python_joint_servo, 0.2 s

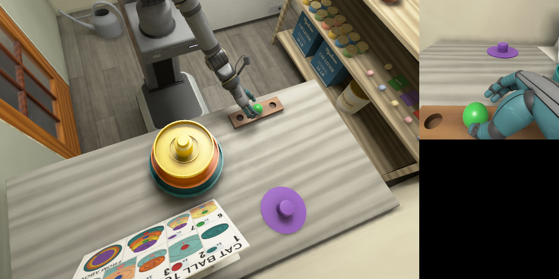R joints 1 36 23 118 7 -25 37, 534 218 854, 21 65 -73, 95 -32 -1, 46, tips 13 12 104, 18 70 106, 4 72 105. Torso joints 520. Base. Camera 889 -119 1598, -36 17 -92, 37 93 3
arm.servo_j([0.018, 0.629, 0.399, 2.052, 0.120, -0.437, 0.650])
arm.gripper.move(0.046)
arm.move_thumb(0.013, 0.012, 0.104)
arm.move_index(0.018, 0.070, 0.106)
arm.move_middle(0.004, 0.072, 0.105)
torso.move(0.520)
base.move(0.000, 0.000, 0.000)

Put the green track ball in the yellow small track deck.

arm.servo_j([-0.036, 0.696, 0.374, 2.007, 0.156, -0.477, 0.623])
arm.gripper.move(0.054)
arm.move_thumb(0.013, 0.006, 0.104)
arm.move_index(0.018, 0.072, 0.105)
arm.move_middle(0.004, 0.073, 0.105)
